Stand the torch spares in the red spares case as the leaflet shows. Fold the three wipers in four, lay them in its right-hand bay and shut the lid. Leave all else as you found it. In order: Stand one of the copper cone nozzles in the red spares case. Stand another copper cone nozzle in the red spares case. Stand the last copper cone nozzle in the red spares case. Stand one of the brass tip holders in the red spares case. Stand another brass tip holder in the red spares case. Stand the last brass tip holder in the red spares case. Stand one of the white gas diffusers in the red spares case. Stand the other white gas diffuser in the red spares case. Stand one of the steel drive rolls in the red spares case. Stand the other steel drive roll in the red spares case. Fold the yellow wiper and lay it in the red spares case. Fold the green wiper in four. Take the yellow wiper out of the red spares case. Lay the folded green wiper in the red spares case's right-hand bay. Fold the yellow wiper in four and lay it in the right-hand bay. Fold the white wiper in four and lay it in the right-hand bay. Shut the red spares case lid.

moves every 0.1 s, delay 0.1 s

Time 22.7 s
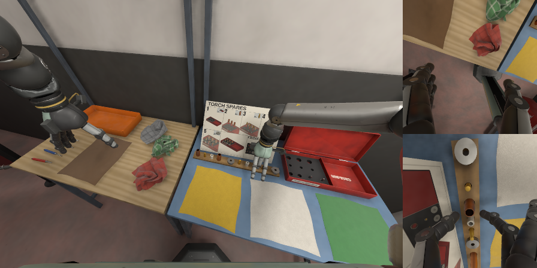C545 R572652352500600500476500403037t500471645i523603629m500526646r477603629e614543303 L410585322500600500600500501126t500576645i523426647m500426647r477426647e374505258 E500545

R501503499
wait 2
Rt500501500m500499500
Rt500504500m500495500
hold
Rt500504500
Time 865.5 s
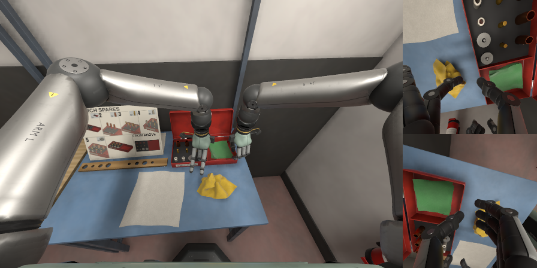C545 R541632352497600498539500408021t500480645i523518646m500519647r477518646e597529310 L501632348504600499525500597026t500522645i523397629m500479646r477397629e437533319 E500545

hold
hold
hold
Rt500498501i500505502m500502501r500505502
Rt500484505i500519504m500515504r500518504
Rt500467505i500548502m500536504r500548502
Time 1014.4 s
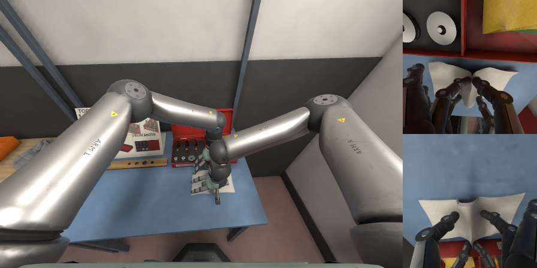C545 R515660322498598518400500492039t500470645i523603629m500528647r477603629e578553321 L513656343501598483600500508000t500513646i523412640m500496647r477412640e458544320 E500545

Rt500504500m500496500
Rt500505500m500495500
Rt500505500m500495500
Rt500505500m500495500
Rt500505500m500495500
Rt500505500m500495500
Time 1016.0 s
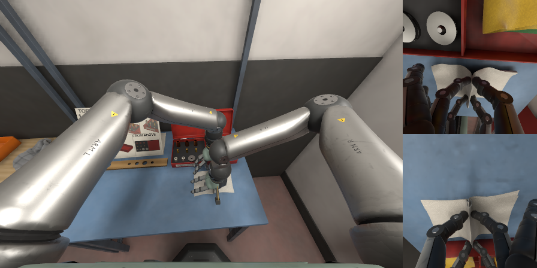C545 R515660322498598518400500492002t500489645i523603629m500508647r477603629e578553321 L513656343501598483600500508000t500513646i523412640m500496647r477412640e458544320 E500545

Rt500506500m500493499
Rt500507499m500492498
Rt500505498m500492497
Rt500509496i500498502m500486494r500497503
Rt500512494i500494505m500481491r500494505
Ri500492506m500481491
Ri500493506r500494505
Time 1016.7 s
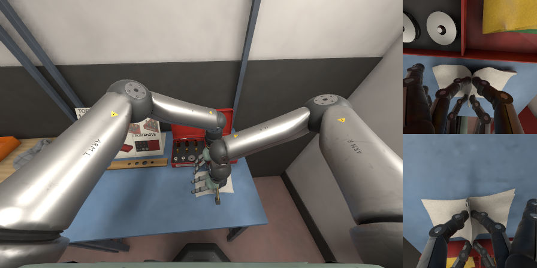C545 R515660322498598518400500492000t500490646i523598633m500508648r477598633e578553321 L513656343501598483600500508000t500513646i523412640m500496648r477412640e458544320 E500545

Ri500494505r500494505
Ri500493505r500493505
Rr500493505
hold
Ri500496502r500494504
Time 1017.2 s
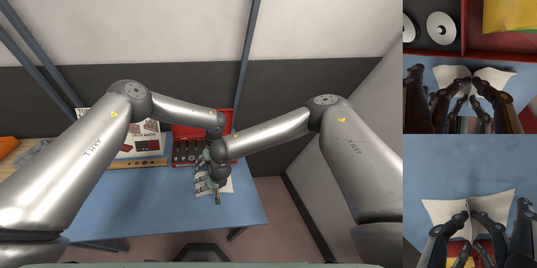C545 R515660322498598518400500492000t500490646i523589640m500508648r477590639e578553321 L513656343501598483600500508000t500513646i523412640m500495648r477412640e458544320 E500545

Ri500495503r500495503
Ri500495503
Ri500495503
Rr500498501
Ri500498501
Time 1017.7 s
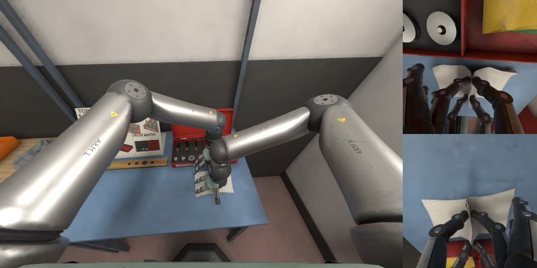C545 R515660322498598518400500492000t500490646i523582644m500508648r477584643e578553321 L513656343501598483600500508000t500513646i523412640m500495648r477412640e458544320 E500545

Rr500498501
hold
Rr500498501
Ri500499500
hold
Rr500499500
R500498500i500498501 L499498499
R500496500500498500500i500497501r500499500 L499497499500498500500
R499492499r500497501e499491500 L500494499
R499488498e498489500 L500491499
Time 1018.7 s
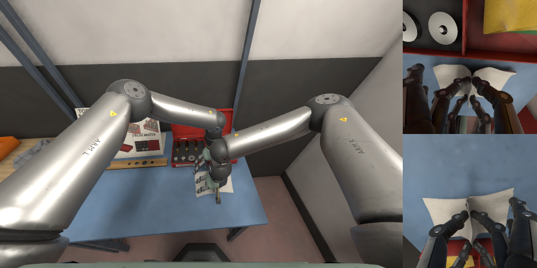C545 R515658322498598517400500491000t500490646i523578645m500508648r477580644e579551320 L513655343501598482600500509000t500513646i523412640m500495648r477412640e458543320 E500545

R499486498500500499500e499491500 L500489499
R499485499 L499489498
R499485499 L499489498t500494498
R499485499 L499488499
R499484499 L500487499
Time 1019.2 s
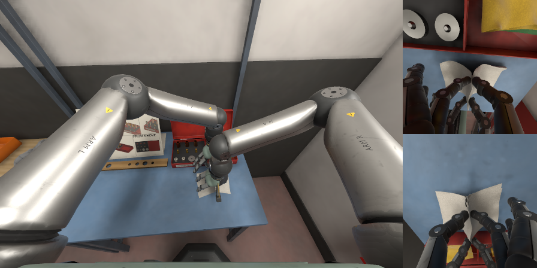C545 R515651322499598517400500491000t500490646i523577645m500508648r477578645e579547320 L513650343501598483600500509000t500513646i523412640m500495648r477412640e457540319 E500545

R499484499500501500500 L499487499
R499483499 L499486499
R500483500 L500484499
R500483499 L500483498
R499483499 L499482498
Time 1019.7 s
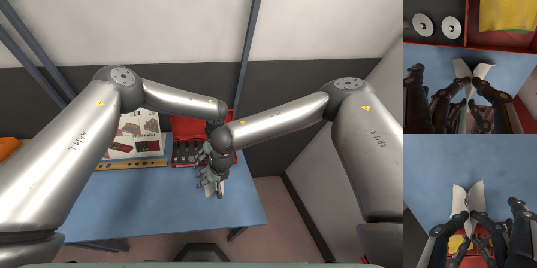C545 R515643322499598517400500491000t500490646i523577645m500508648r477578645e581541319 L513642343501598483600500509000t500513646i523412640m500495648r477412640e456535318 E500545

R499483499 L499482499
R499483500e501482495 L499483499
R499484499e500479495 L499484499
R499485499e499481495 L499486498
R499488499e499485496 L500488499
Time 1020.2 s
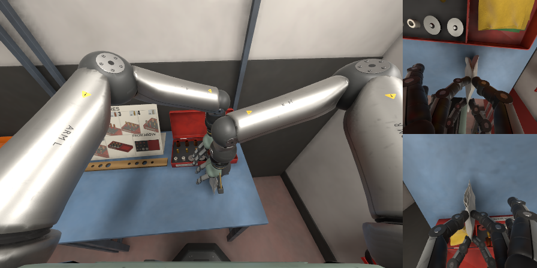C545 R515633322499598518400500491000t500490646i523577645m500508648r477578645e581530317 L513632343501598483600500509000t500512646i523412640m500495648r477412640e454528317 E500545

R500492499499499500500 L500492499
R502494500499497500500 L499493500500498500500
R503495500500496500500 L499495499500496500500
R503495499501494500500 L498495499500493500500
R504494500500491500500 L497495499500491500500
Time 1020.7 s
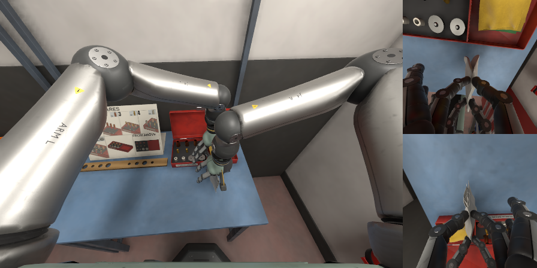C545 R516630323498599517401500485000t500490646i523577645m500508648r477578645e583527315 L513629343502598483599500515000t500512646i523412640m500495648r477412640e453527317 E500545

R505495501500489500500 L497495498501489500500
R506496501500487500500 L498495498501487500500
R507496501500486500500 L497496498500486500500
R508496502500485500500 L497497498500485499500
R508496502500484500500 L497497497500484499500
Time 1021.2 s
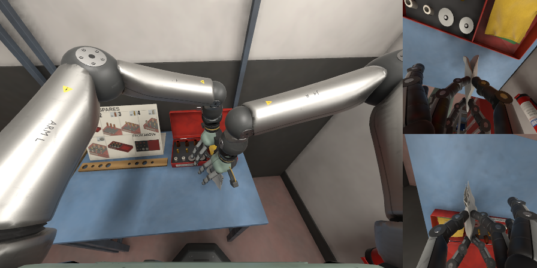C545 R520627324493599516408500461000t500490646i523577645m500508648r477578645e591527312 L512627343507599484592500539000t500512646i523412640m500495648r477412640e446528318 E500545

R508497503500483500500 L497497497500483500500
R508497503500483500500 L497497497500483500500
R508497504500484500500 L498497497500484500500
R508497504500485500500 L498497496500485500500
R507498504500485500500 L498498496500485500500
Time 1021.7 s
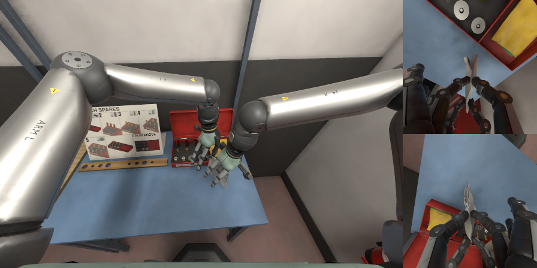C545 R525626326489599513425500434000t500490646i523577645m500508648r477578645e600528308 L511625342511599487575500566000t500512646i523412640m500495648r477412640e440530318 E500545

R506498504500486500500 L499498496500486500500
R506498504500487500500 L499498497500488500500
R506498504500488500500 L500498497500488500500
R505498504501489500500 L501498497500488499500
R505498504501489500500 L500498497500489499500
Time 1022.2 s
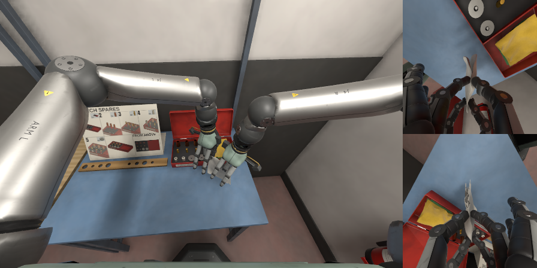C545 R528625329486598510443500418000t500490646i523577645m500508648r477578645e605528305 L511625341514599490557500582000t500512646i523412640m500494648r477412640e436532319 E500545

R505498504500489500500 L500498497500489500500
R505498504500489500500 L501498497500489500500
R505498504500489500500 L501499497500489500500
R504499504500489500500 L501499497500490500500e500500500
R504499505500490500500 L501498498500490500500
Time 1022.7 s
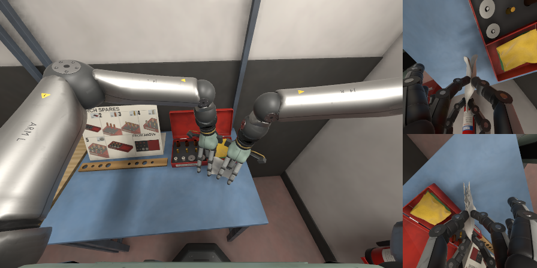C545 R531625332484598507462500408000t500490646i523577645m500508648r477578645e608529304 L512624340516598493539500592000t500512646i523412640m500494648r477412640e434533319 E500545

R504498505500491500500 L502498498500490500500
R504498504500491499500 L502499497500491500500
R504499504500491499500 L502499497500491500500
R503499504500491500500 L501499498501491500500
R503499504500491500500 L501499498500492500500
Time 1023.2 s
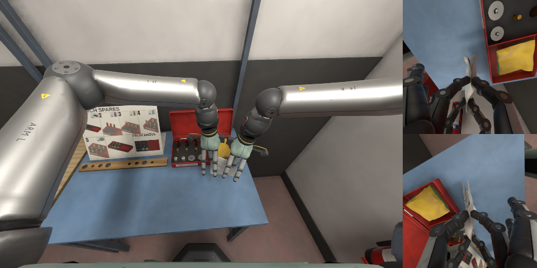C545 R533625335483599503479500402000t500490646i523577645m500508648r477578645e609529303 L513624339517599497521500598000t500512646i523412640m500494648r477412640e434534319 E500545

R503499504500492500500 L502498498500492500500
R503499503500492500500 L502498498500492500500
R503499503501493500500 L502499497500492499500
R503499504501493500500 L502499497500493499500
R502499504500493500500 L502499498501493500500
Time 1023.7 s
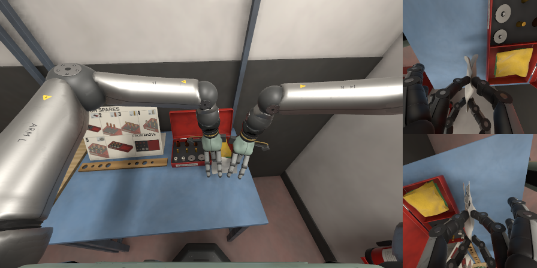C545 R536625338483598501493500400000t500490646i523577645m500508648r477578645e609529302 L515624339518598499507500600000t500512646i523412640m500494648r477412640e434535319 E500545

R502499503500493500500 L502499499501493500500
R503499503500493500500 L502499498500493500500
R502499503500493500500 L502499498500493500500m500510495
R502499503500493499500e496495502 L502500498500494500500
R501499502500495499500 L502500498500495500500
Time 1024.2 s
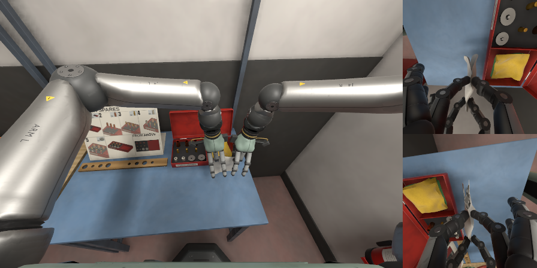C545 R537625340483599499507500400000t500490646i523577645m500508648r477578645e608528303 L517624339517598501493500600000t500512646i523412640m500494648r477412640e435536320 E500545

R499498501500498500500
R499499499
hold
hold
hold
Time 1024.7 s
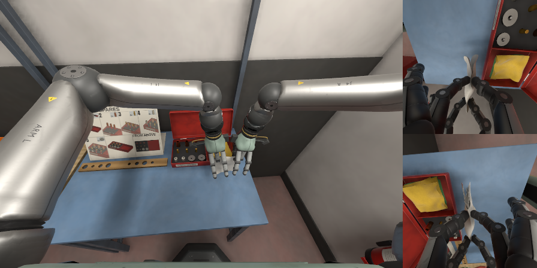C545 R537625340483598498509500400000t500490646i523577645m500508648r477578645e608528303 L517624338517598502491500600000t500512646i523412640m500494648r477412640e436536320 E500545

hold
hold
hold
hold
hold
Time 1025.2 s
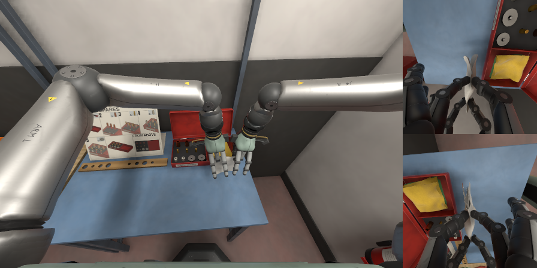C545 R537625340483598498509500400000t500490646i523577645m500508648r477578645e608528303 L517624338517598502491500600000t500512646i523412640m500494648r477412640e436536320 E500545

hold
hold
hold
hold
hold
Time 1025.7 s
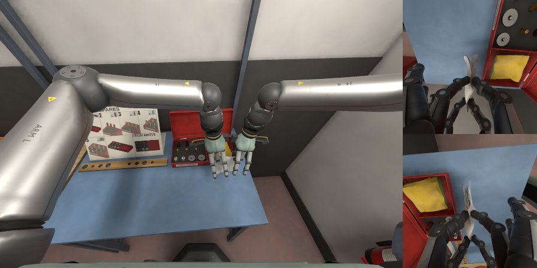C545 R537625340483598498509500400000t500490646i523577645m500508648r477578645e608528303 L517624338517598502491500600000t500512646i523412640m500494648r477412640e436536320 E500545

hold
hold
hold
hold
R500500503 L499500502
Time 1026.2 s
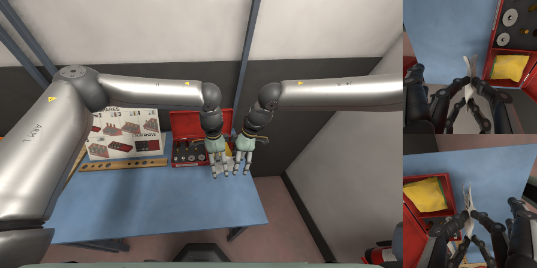C545 R537625340483598498509500400000t500490646i523577645m500508648r477578645e608528303 L517624338517598502491500600000t500512646i523412640m500494648r477412640e436536320 E500545

R501502506501499500500 L500502506500499500500
R501503507 L500504508
R500503507 L500504507
R500504506 L500504506
R500505505 L500505505
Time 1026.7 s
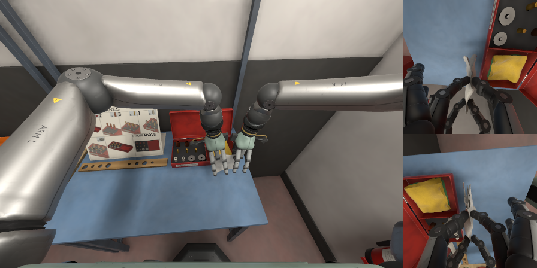C545 R538627344483598499509500400000t500490646i523577645m500508648r477578645e607529304 L517626343517599502490500600000t500512646i523412640m500494648r477412640e437538320 E500545

R499507504499500500500 L499506505500501500500
R499508504 L499508504499501500500
R499509505498500500500 L499509504498500499500
R500509506497500499500 L499509505497500499500
R499506507496500499500 L499506508496500500500
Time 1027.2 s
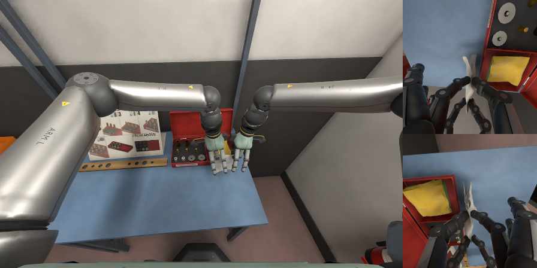C545 R538632348483598495509497401000t500490646i523577645m500508648r477578645e604532307 L517631346518598498491503600000t500512646i523412640m500495648r477412640e439541321 E500545

R498503509495500499500 L498503510495500500500
R498502512494500499500 L498502512494499499500
R498501514494500500500 L498502513493500499500
R498502514495500500500 L497502514494500499500
R498503513496500499500 L498502513496500499500
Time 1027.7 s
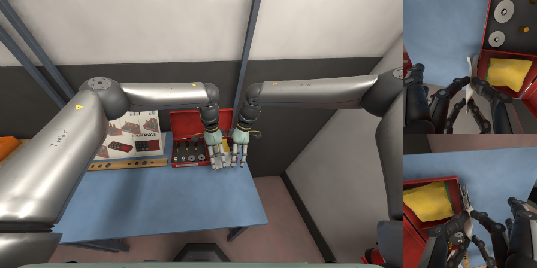C545 R538633355484597484509486401000t500490646i523577645m500508649r477578645e595533312 L517633353519597487491515598000t500512646i523412640m500495648r477412640e444543321 E500545

R498504513497500499500 L498504513498500500500
R498504514498500499500 L498504513498500500500
R498505514498500499500 L498505513498500500500
R498506513498500500500 L498506513498500500500
R498506513 L497506513
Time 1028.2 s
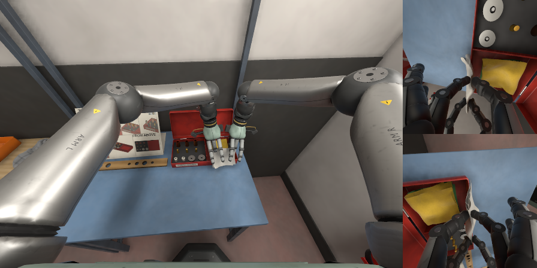C545 R537636363484597479509480402000t500490646i523577645m500508649r477578645e584537317 L516636361519597482491520598000t500512646i523412640m500495648r477412640e453546320 E500545

R499506513 L498506513
R498505512 L498505512
R498505512 L498505512
R498505513502500500500 L498505512502500500500
R498506512 L498505512503500500500
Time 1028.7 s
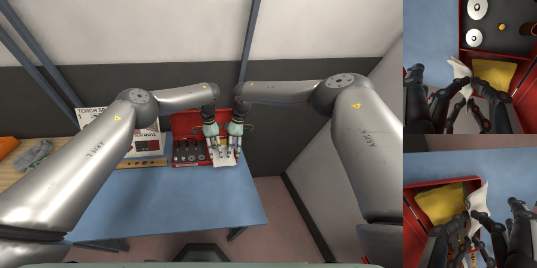C545 R536640371484597480509481402000t500490646i523577645m500508649r477578645e577540320 L516640369519597482491520598000t500512646i523412640m500495648r477412640e462549319 E500545

R498506511503500500500 L498505511503500500500
R498505511504500500500 L498506510503500500500
R499504510504500500500 L498505509504500500500
R499505509503500500500 L498504508504500500500
R498505509503500500500 L497505508504500500500
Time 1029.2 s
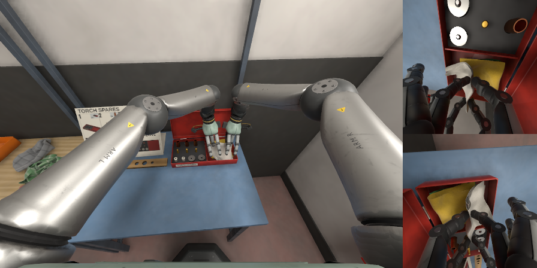C545 R536643377484597485509486401000t500490646i523577645m500508649r477578645e573544321 L515643376519597488491514599000t500512646i523412640m500495648r477412640e467553318 E500545

R498505508504500500500 L497505507503500500500
R498505507504500500500 L498505507503500500500
R499504506504500500500 L498504506504500501500
R499504506504500500500 L498504505504499501500
R499504506504500500500 L498505504504499500500
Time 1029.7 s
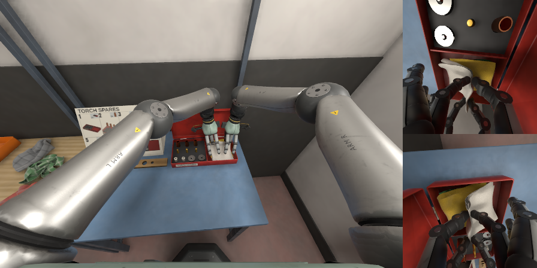C545 R535647382484598491509493401000t500490646i523577645m500508649r477578645e572546321 L515646381518598494491508599000t500512646i523412640m500495648r477412640e469555317 E500545

R498504506504500500500 L498505504504500500500
R498504506504500500500 L497504504504500500500
R499504505504500501500 L498504504504500500500
R499504504504500501500 L498503503504500500500
L498501501
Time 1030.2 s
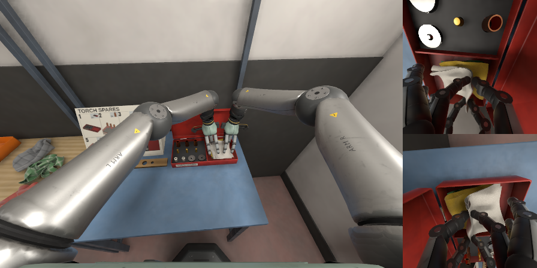C545 R535649386483598498509500400000t500490646i523577645m500508649r477578645e574548321 L514649384517598501491501600000t500512646i523412640m500495648r477412640e468557317 E500545

hold
hold
R499499499
hold
hold
hold
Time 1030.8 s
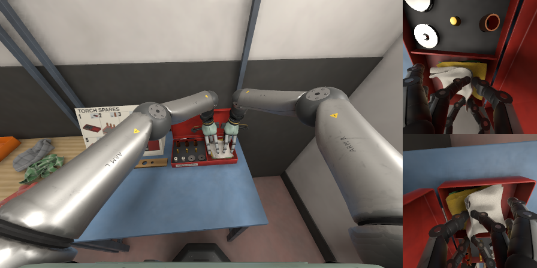C545 R534650387482598499509500400000t500490646i523577645m500508649r477578645e573548321 L514649385517598501491500600000t500512646i523412640m500495648r477412640e468557317 E500545

hold
hold
L497499495
hold
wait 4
R500499499501500500500t500510495i500504498m500484492r500502499 L499500498501500500500t500496498i500498499m500508497r500498499
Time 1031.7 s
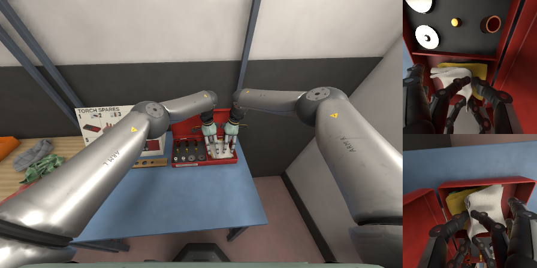C545 R534650387482598499509500400000t500490646i523577645m500508649r477578645e573548321 L514649384517598501491500600000t500512646i523412640m500495648r477412640e466556318 E500545

R500500500502500500500t500501498i500513493m500495496r500512494 L499500500503500500500t500501499i500492495m500499498r500492495
R499500501503500500500t500493499i500517491m500507498r500519489 L498500501504500501500t500506499i500488491m500490499r500488491
R498500501503500500500t500491499i500519488m500510498r500518489 L498499501503500501500t500507500i500490492m500488499r500490492
R499498502504501500500t500490499i500514490m500512499r500513491 L498498501503500500500t500507500i500495496m500488500r500495496
R500497502504501500500t500494500m500507500r500508493 L498498501504500500500t500504500i500497498m500493500r500494495
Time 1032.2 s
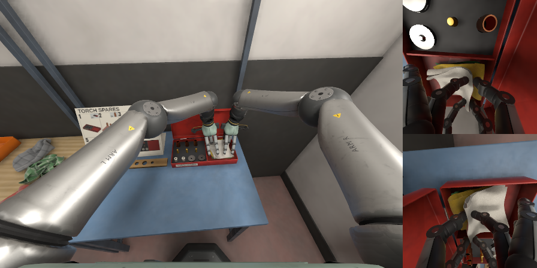C545 R534650388482598503509505401011t500484645i523596635m500514646r477596635e576548321 L514650386516598506491495599013t500517645i523403634m500486647r477403634e464556319 E500545

R500496502505500500500i500505495 L498496501505500500500m500497500
R499495502505499500500r500504496 L498495501505500500500i500496496
R499494501504500500500r500503498 L498494501505500500500
R498493501504500501500 L499494500504500500500i500497497
R499493501504500501500r500504496 L499493501503500500500
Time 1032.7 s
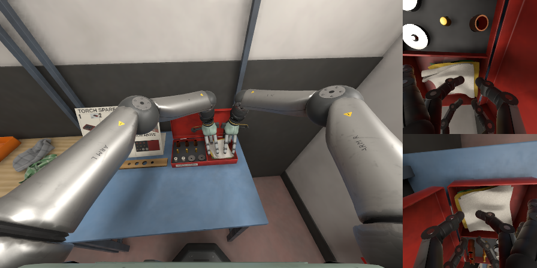C545 R534648390482598511509513401020t500480645i523602629m500518646r477600631e581546319 L514648388516598515491486599020t500520645i523399630m500482647r477398629e458553320 E500545

R499493501503500500500r500502498 L499493500503500500500
R500493501502500500500 L498493500503500500500
R499493500502500500500 L498493500502500500500
R499493500502500500500 L498493500502500500500
R499493500502500500500 L499493499
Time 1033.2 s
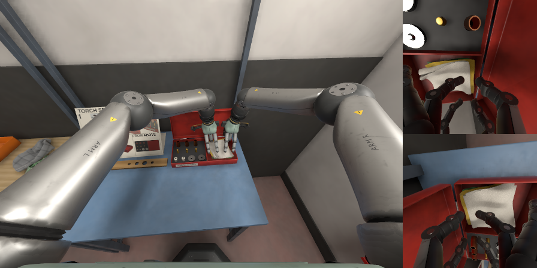C545 R534645391481597516509518402020t500480645i523602629m500518646r477603629e583544319 L514644389516597520491482598020t500520645i523398629m500482647r477398629e456550320 E500545

R499493500502500500500 L499493499501500500500
R499493500 L499493499501500500500
R500493499 L499494499501500500500
R499494499501500500500 L498494499501500500500
R499494499 L498494499
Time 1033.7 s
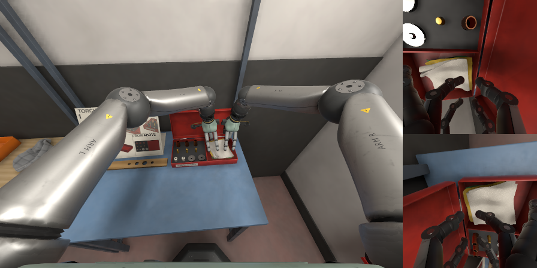C545 R534641392481597518509520402020t500480645i523602629m500518646r477603629e584542318 L514641389516596522491480598020t500520645i523398629m500482647r477398629e454548320 E500545

R499495498 L499495499
R499496498
L499498498
hold
hold
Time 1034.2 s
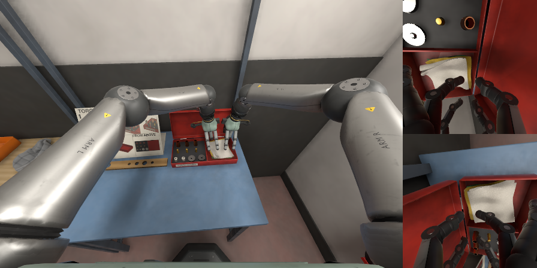C545 R534640392481596519509521403020t500480645i523602629m500518646r477603629e585542318 L513640390516596522491479597020t500520645i523398629m500482647r477398629e454547320 E500545

L499499499
hold
L499499498t500501500m500499500
R500498499 L497497496t500505500m500495500
R499496498 L495494494499500501500t500508500m500492500
R499493497501500500500 L493492492t500511500m500489500
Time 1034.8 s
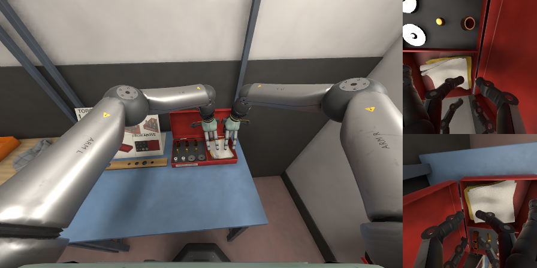C545 R534640392481596519509521403020t500480645i523602629m500518646r477603629e585541318 L513639389515596522491479597024t500522645i523398629m500480647r477398629e453546320 E500545

R499492497 L492491489498500500500t500512500m500488500
R500491496501500500500 L490489487497500500500t500513500m500488500
R499490496502500500500 L489488486497500500500t500513500m500488500
R499489496 L485488484497500501500t500513500m500488500
R498487496502500501500 L482489481497500501500t500513500m500488500
